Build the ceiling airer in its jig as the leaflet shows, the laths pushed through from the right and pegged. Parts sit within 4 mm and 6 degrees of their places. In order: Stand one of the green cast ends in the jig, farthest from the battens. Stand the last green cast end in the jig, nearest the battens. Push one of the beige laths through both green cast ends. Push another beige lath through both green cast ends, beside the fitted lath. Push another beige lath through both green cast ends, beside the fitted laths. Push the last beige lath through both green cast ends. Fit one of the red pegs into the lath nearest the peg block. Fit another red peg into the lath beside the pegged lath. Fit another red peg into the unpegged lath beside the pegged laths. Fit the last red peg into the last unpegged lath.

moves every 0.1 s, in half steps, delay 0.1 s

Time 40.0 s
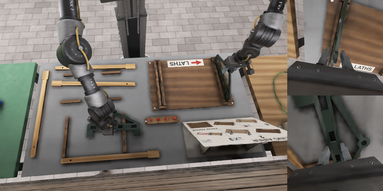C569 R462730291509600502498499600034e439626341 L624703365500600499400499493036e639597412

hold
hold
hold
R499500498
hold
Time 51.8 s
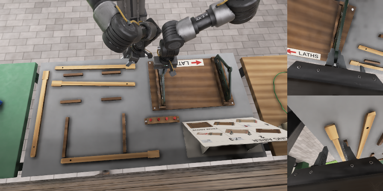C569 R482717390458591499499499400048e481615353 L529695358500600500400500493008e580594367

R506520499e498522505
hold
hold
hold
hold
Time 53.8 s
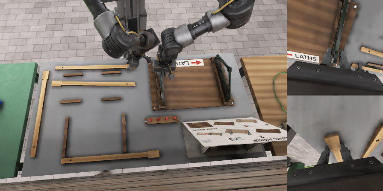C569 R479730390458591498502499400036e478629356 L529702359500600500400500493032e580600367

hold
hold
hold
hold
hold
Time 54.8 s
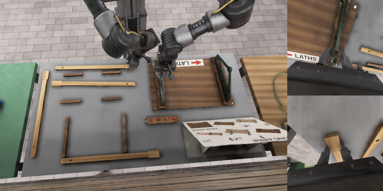C569 R479730390458591498502499400035e478629356 L529702358500600500400500493036e580600367

L500488500
L500470500
L500450500
R497502499 L500438500
R497490499 L508436503498500501500
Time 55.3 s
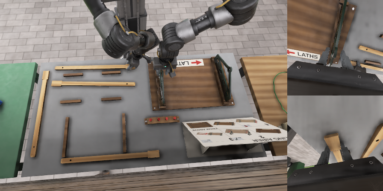C569 R479730390458591498502499400035e478629356 L529695359500600500400500493036e580596367

R499474498 L520444507497502499500
R499462492 L540458511496506500500
R496460485499502503500 L561470515492510501500e560464524
R490468467501508502500 L585480520487514501500
R487478449501512502500 L601484522485516500500
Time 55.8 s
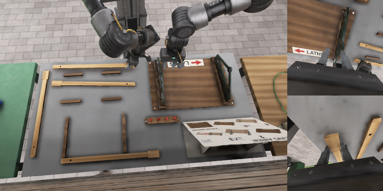C569 R478723387458591499501499400035e477624353 L538683361499600495400499498036e589585370

R480492428501518502500 L604488525483518501500
R474498413501524502500 L599488523483518501500
R467500399498532501500 L583488521487516499500
R462500390498540501500 L568490517491512499500
R456498386500548500500 L549492514493508499500e553492547
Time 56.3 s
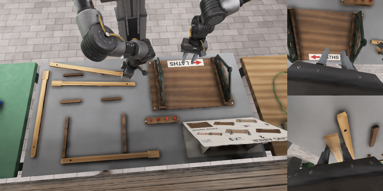C569 R472720367459591508480499402035e463617344 L562679367497598482401499513036e615582385

R453498390500554500500 L532496508
R454498402500556500500 L515498504
R452498414501556502500 L504502500500500500500
R456500428500556500500 L500502500
R457500440498556501500
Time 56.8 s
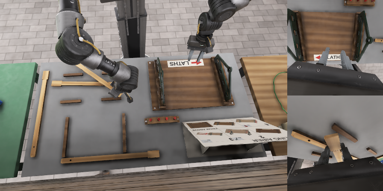C569 R461720342467591527437500422035e444614338 L568678368497598480401500516036e623581393

R459498450498556501500
R459498459501556502500
R459498465501556502500
R458500472501556502500
R458500479500556500500
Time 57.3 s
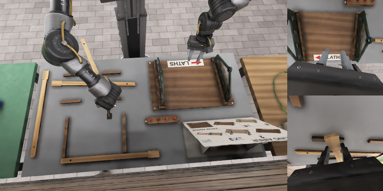C569 R451719330484591539407499463035e431616338 L568678368497598480401500516036e623581392

R457500486502556499500
R457498492502556499500
R457498497502556499500
R456498504500558500500
R455498511500556500500
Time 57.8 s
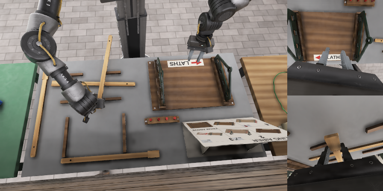C569 R440718327505591542401500513035e413618340 L568678368497598480401500516036e623581392

R453498518502556499500
R451498523502556499500e393500544
R448500531502558499500e388498554
R445498539502556499500
R442498549502556499500
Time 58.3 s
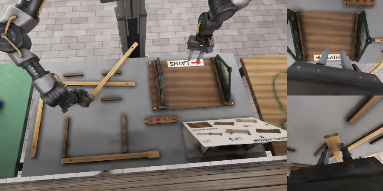C569 R427718332525591534420499560035e386618349 L568678368497598480401500516036e623581392

R438498557502556499500 L501502502
R434498570499556498500
R430496580499556498500
R426496592501552497500
R427498599501546497500
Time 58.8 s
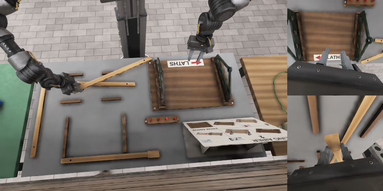C569 R411717349538591517459500591035e357616373 L568678368497598480401500516036e623581393

R433498598502538499500
R443498590502532499500
R458500575501522497500
R470500563499516498500
R486500549500512500500
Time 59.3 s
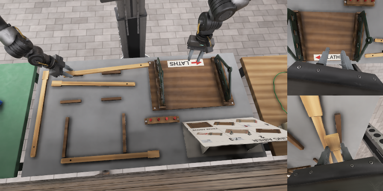C569 R396716371542591505487500599035e342606397 L568678368497598480401500516036e623581393

R503500538502508499500
R525502522501504497500
R538502512
R539502505
R531500502
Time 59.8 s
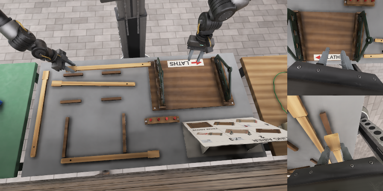C569 R400716378542591503493500600035e340604401 L568678368497598480401500516036e623581392

R518500501
hold
hold
hold
R500502500499502498500
hold
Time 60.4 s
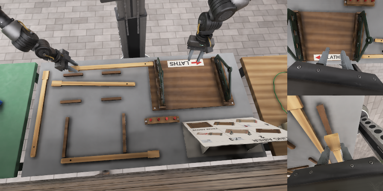C569 R403716378542591503493500600035e341606399 L568678368497598480401500516036e623581392

hold
hold
R513498499
R525498498
R539498499
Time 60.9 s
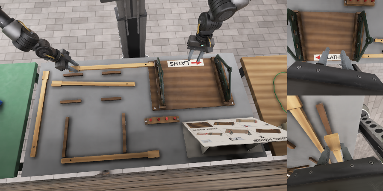C569 R405716378542591503494500600035e341606399 L568678368497598480401500516036e623581392

R545500503
R552500504
R556500504e516522471
R565500505e522528465
R576500504e528534458
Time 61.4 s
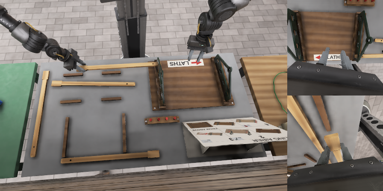C569 R417716379542591503494500600035e343611394 L568678368497598480401500516036e623581392

R592502506
R605500507
R613502510
R615502509
R615502509
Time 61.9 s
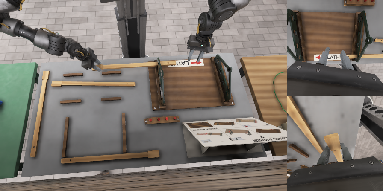C569 R441716380542591503494500600036e354623381 L568678368497598480401500516036e623581392

R617500509e600556423
R619500508e613552423
R617500509
R612500508
R609500510
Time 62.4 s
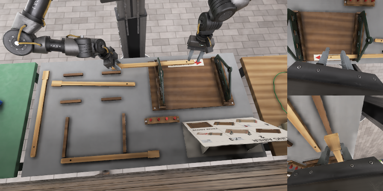C569 R471716383542591503494500600035e379637362 L568678368497598480401500516036e623581392

R599500508
R586500507
R574500505e591506474
R565500505e578502480
R549500503e556504489
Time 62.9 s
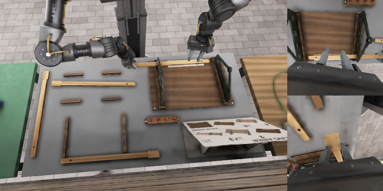C569 R493716384542591503494500600035e407643352 L568678368497598480401500516036e623581392

R532502504e536506498
R516500502e515502500
Re505502502
hold
hold
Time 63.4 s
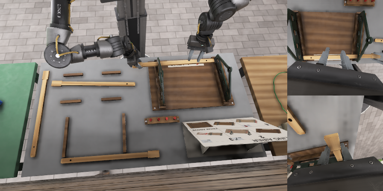C569 R499716385542591503493500600035e416644350 L568678368497598480401500516036e623581393

hold
hold
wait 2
R510502502
R520502502
R532502504
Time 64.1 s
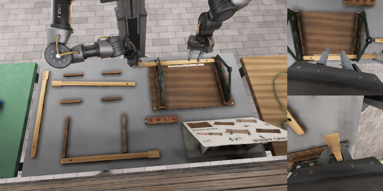C569 R500716385542591503494500600035e416644350 L568678368497598480401500516036e623581393

R538502503
R540500502
R540500502
R545500503
R550500505
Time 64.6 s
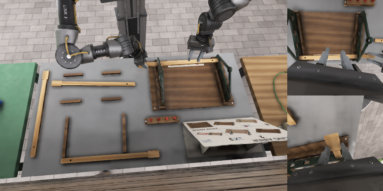C569 R510716385542591503494500600035e426645350 L568678368497598480401500516036e623581392

R553500506
R550502505
R541502504
R529500503
R515500500
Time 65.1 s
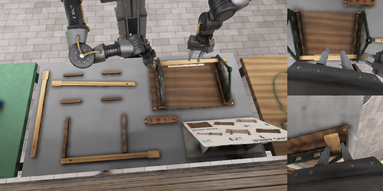C569 R522716386542591503494500600035e438646351 L568678368497598480401500516036e623581392

R506500499500502500513
hold
hold
hold
R498502501
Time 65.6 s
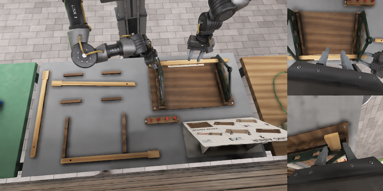C569 R523716386542591502494500600048e441646351 L568678368497598480401500516036e623581393

hold
hold
hold
R491482499
R478462499e493468479
R457452497500502500500
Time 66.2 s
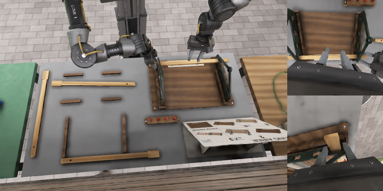C569 R522715386542591503494500600048e440645351 L568678368497598480401500516036e623581393

R433458496500506500500
R404476493500514500500
R381494492500522500500
R368508491500526500500
R368510491500530500500
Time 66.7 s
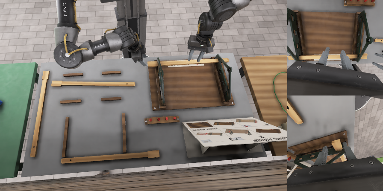C569 R503706385542591498504500600048e425640347 L569678368496598480401500516036e623581393

R365512490501534502500
R366512492501536502500e335500562
R365514490500538500500e322494592
R368512491500540500500e316488618
R363512491500542500500e322474644
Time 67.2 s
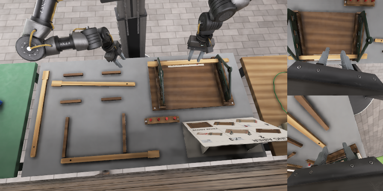C569 R470709383540591487532500595048e385640360 L568678368496598480401500516036e623581393

R363512491500544500500e342454650
R365512490500544500500e370434638
R366510488498544501500e397420616
R368510487497544499500e424414591
R364512487497546499500e444412567
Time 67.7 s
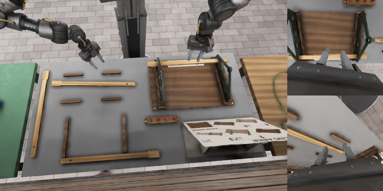C569 R436711380532591474565499576048e349628393 L568678368497598480401500516036e623581393

R362512487497546499500
R363512489498544501500
R366512492500542500500
R366512492500540500500
R363512491500538500500
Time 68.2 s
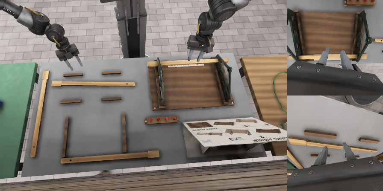C569 R401714378519591463589500546048e339607406 L568678368497598480401500516036e623581393

R364512493500536500500
R364512493500534500500
R367512494500530500500
R375510493498526501500
R389512495498520501500
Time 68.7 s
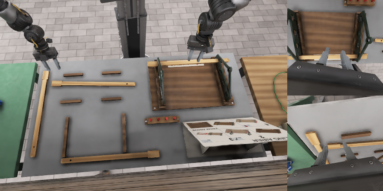C569 R367716376508591459599499517048e337595409 L568678368497598480401500516036e623581393

R425518493500512500500
R461522491501506502500
R488518492
hold
hold
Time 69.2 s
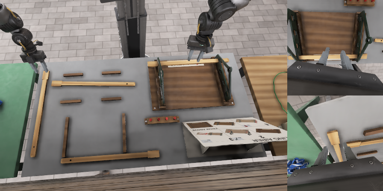C569 R350720374503591458600500507048e337595409 L568678368497598480401500516036e623581393

hold
hold
hold
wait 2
R502516495
R502530488
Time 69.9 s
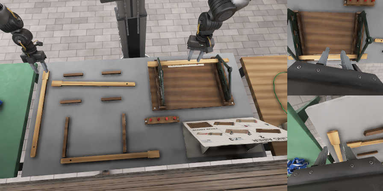C569 R350720374503591458600500507048e337595409 L568678368497598480401500516036e623581393

R502540484
R500538485500502500500
R503534486
R501528487
R501516493
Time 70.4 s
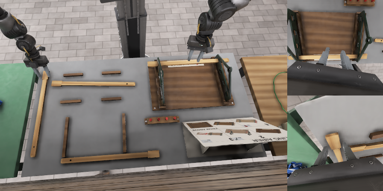C569 R350728370503591458600500506048e338603408 L568678368497598480401500516036e623581393

hold
hold
R500502500500500500460
R500502500500500500460
R500502500500500500460
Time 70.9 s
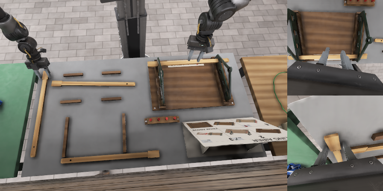C569 R350730369502591458600500506048e338605407 L568678368497598480401500516036e623581393

R500502500500500500464
hold
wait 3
R500486500
R501470502500498500500
R507458497497494499500
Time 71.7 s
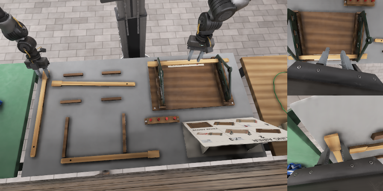C569 R350728370502591458600500506035e338605407 L568678368497598480401500516036e623581393

R517458495497488499500
R530466489500478500500
R542478486500468500500
R551490482498458501500
R554496483497450499500
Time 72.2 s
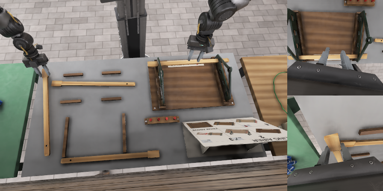C569 R357720368510591460597500525035e337596408 L568678368497598480401500516036e623581393

R555496485499444498500
R553496486499442498500
R551496487500444500500
R549496488498444501500
R549496488497442499500
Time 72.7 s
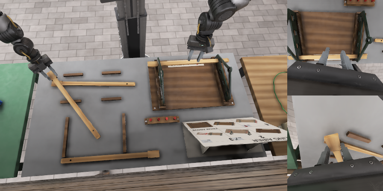C569 R370719364528591470573500568035e338598407 L568678368497598480401500516036e623581393

R548496490499440498500
R548496490499442498500
R549496488499442498500
R554496488499444498500
R554494488500448500500
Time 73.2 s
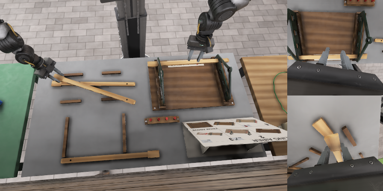C569 R383718361540591489528500596035e339603404 L568678368497598480401500516036e623581393

R561494489500454500500
R565496489499460498500
R569498494499474498500e517530469
R565500498499488498500
R553500501
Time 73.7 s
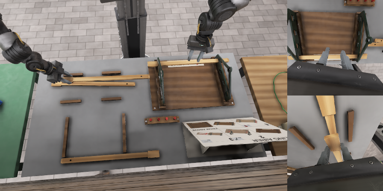C569 R399716359541591502494500600035e343612397 L568678368497598480401500516036e623581393

R537500504501500497500
R519500503501500497500
hold
R500502500
hold
hold
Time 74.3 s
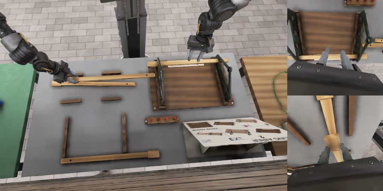C569 R405716359542591503493500600035e344615394 L568678368497598480401500516036e623581392

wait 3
R512498502
R524494505
R537494506
R543496503
R551500502
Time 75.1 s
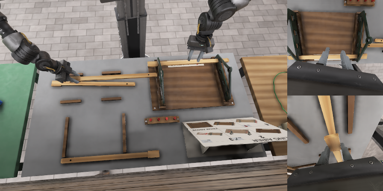C569 R409715360542591503494500600035e345615393 L568678368497598480401500516036e623581393

R555500502
R565502505
R576502504
R595502507501498497500
R607502506
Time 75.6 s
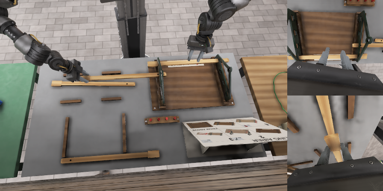C569 R424715361542591503494500600035e349623388 L568678368497598480401500516036e623581392

R614502508
R616502507e568556445
R617502509
R616502507500500496500
R614502508
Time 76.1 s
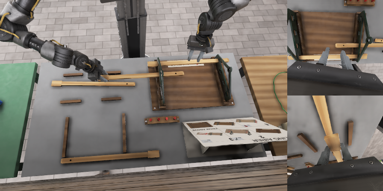C569 R452716362542591503493500600035e365637375 L568678368497598480401500516036e623581392

R614502508
R614502508
R610502507
R599502508
R586500507
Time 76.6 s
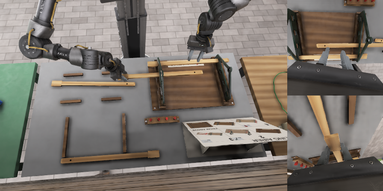C569 R481716364543590503493500600035e389650364 L568678368497598480401500516036e623581392

R572500506
R565500505
R547502504
R534502503
R518500501e518496492
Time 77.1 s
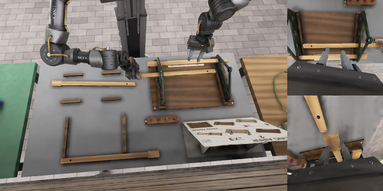C569 R499716366543590503493500600035e407654360 L568678368497598480401500516036e623581393

hold
hold
hold
hold
hold
